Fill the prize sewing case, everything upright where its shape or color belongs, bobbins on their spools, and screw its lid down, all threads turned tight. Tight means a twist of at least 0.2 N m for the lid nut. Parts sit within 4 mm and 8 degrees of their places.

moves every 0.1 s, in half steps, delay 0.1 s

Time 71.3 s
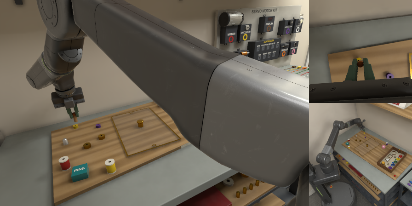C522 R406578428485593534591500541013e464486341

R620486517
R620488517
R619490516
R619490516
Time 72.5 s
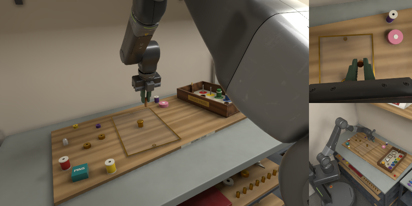C522 R484571439484593533591500541013e505457350

R619490516
R619488516
R619488516
R619488516
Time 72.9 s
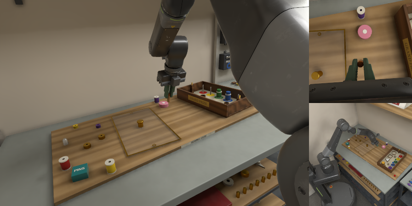C522 R510569442485593533591500541013e518454352

R619488516
R619490516
R619490519
R618490518
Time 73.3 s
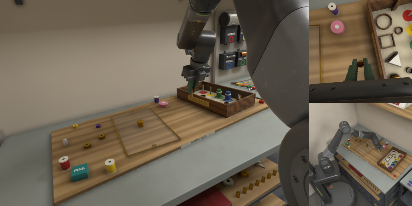C522 R536567446485593533591500541013e532454354

R619490516
R614490515
R610492515
R594504513
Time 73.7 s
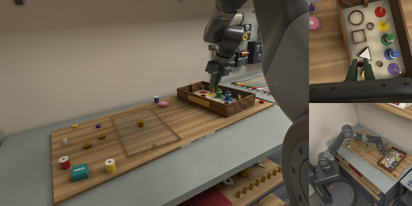C522 R561565450485593533591500541013e546457357

R573518511
R545536505
R523548502
R507548500
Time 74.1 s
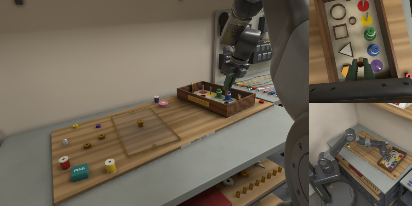C522 R575571452485593533591500541013e555462360

R501540498
R500524497
hold
hold
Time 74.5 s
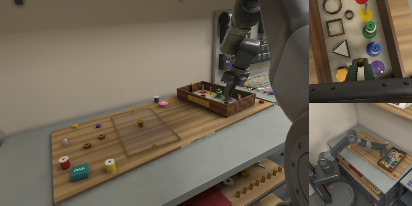C522 R576579452485593533591500541013e556467364

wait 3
R497498498
R495500497
hold
R498498499
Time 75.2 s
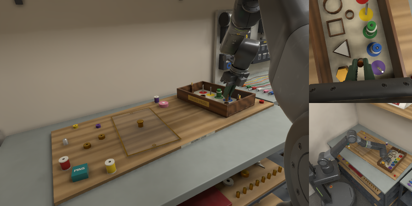C522 R576579452485593533591500541013e556467364

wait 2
R500504497
R500512497
R501514498
R500512500
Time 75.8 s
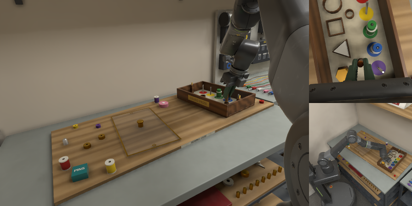C522 R576580452485593533591500541013e556468364

R498508499
R498504499502500501510
R500500497502500501507
hold
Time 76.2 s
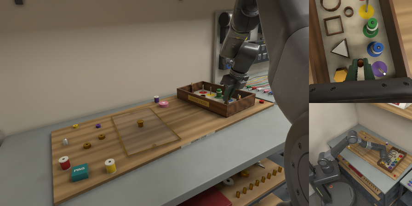C522 R576583452485593534591500541013e556469365

hold
hold
hold
hold
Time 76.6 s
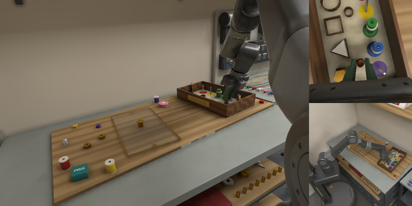C522 R576583452484593534591500541020e556469365

hold
hold
R498488499
R498478499
R500472497
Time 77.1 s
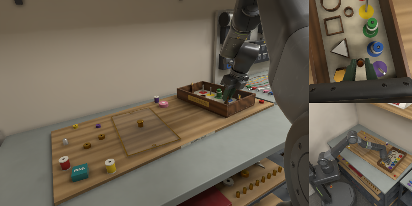C522 R576582452484593534591500541020e556469365

R500474497
R498474499
R498474499
R500474497
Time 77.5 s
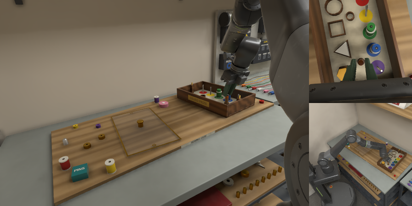C522 R576576452484593534591500541020e556466363

R500474497
R498474499
R498472499
R500472497
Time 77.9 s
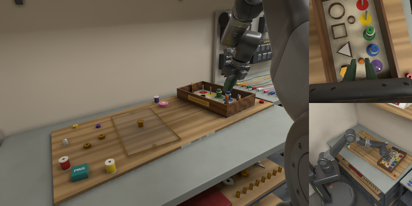C522 R576571452484593534591500541020e555463361

R500474497
R499472494
R497470488
R495474477
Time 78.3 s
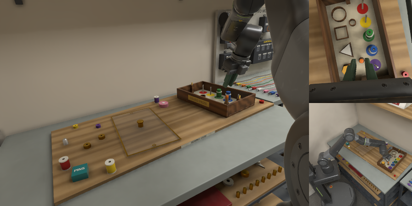C522 R576565451484593534591500541020e555460359

R494484471
R495492479
hold
hold
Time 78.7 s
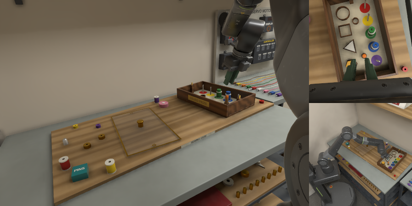C522 R575562447484593534591500541020e554456355

hold
B500499501
B502494508
B505486522
